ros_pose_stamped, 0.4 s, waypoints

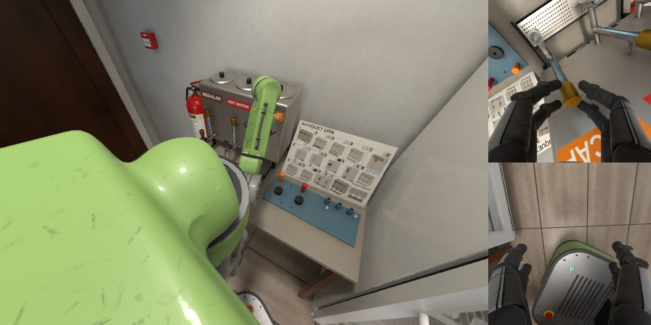R 224 -234 436, -3 -15 -99, -89 -45 9, 126, tips 18 -74 147, 18 74 147, -18 74 147, -18 -74 147. L 487 576 1044, 29 34 -89, 0 93 36, 24, tips 18 20 147, 18 -20 147, -18 -20 146, -18 20 147. Base. Head 58 46. Camera 74 70 1501, 37 59 -72, 85 -53 0
right_pose: {position: {x: 0.2242, y: -0.2339, z: 0.4359}, orientation: {x: 0.851, y: -0.520, z: 0.027, w: 0.071}}
right_gripper: {position: 0.1261}
right_thumb: {thumb_x: 0.0184, thumb_y: -0.0739, thumb_z: 0.1466}
right_index: {index_x: 0.0184, index_y: 0.0738, index_z: 0.1467}
right_middle: {middle_x: -0.0184, middle_y: 0.0738, middle_z: 0.1467}
right_ring: {ring_x: -0.0184, ring_y: -0.0737, ring_z: 0.1467}
left_pose: {position: {x: 0.4871, y: 0.5760, z: 1.0442}, orientation: {x: 0.029, y: 0.972, z: 0.180, w: 0.145}}
left_gripper: {position: 0.0242}
left_thumb: {thumb_x: 0.0181, thumb_y: 0.0204, thumb_z: 0.1468}
left_index: {index_x: 0.0184, index_y: -0.0198, index_z: 0.1467}
left_middle: {middle_x: -0.0184, middle_y: -0.0203, middle_z: 0.1463}
left_ring: {ring_x: -0.0184, ring_y: 0.0204, ring_z: 0.1466}
base: {forward: 0.0000, left: 0.0000, turn_left: 0.000}
head: {pan: 1.017, tilt: 0.797}

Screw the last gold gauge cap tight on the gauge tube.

right_pose: {position: {x: 0.2241, y: -0.2340, z: 0.4359}, orientation: {x: 0.851, y: -0.520, z: 0.027, w: 0.071}}
right_thumb: {thumb_x: 0.0184, thumb_y: -0.0738, thumb_z: 0.1467}
right_index: {index_x: 0.0184, index_y: 0.0736, index_z: 0.1467}
right_middle: {middle_x: -0.0184, middle_y: 0.0736, middle_z: 0.1467}
right_ring: {ring_x: -0.0184, ring_y: -0.0736, ring_z: 0.1467}
left_pose: {position: {x: 0.4882, y: 0.5751, z: 1.0442}, orientation: {x: -0.368, y: 0.901, z: 0.151, w: 0.176}}
left_gripper: {position: 0.0228}
left_thumb: {thumb_x: 0.0181, thumb_y: 0.0187, thumb_z: 0.1467}
left_index: {index_x: 0.0184, index_y: -0.0183, index_z: 0.1467}
left_middle: {middle_x: -0.0184, middle_y: -0.0200, middle_z: 0.1462}
left_ring: {ring_x: -0.0184, ring_y: 0.0188, ring_z: 0.1467}
base: {forward: -0.0002, left: 0.0000, turn_left: 0.000}
